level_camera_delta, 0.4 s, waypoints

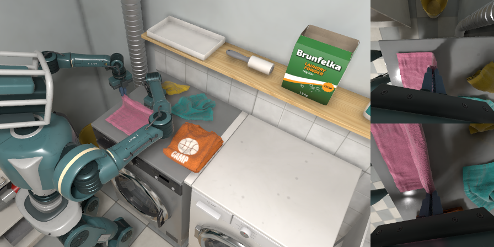R -131 1034 995, 0 100 0, 60 0 80, 4. L -314 1038 1128, 0 100 0, 78 0 63, 4. Base. Camera 1998, 1 75 66, 100 -1 0

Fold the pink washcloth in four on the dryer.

R486531481500500500501 L486530481500499500499 B500500500
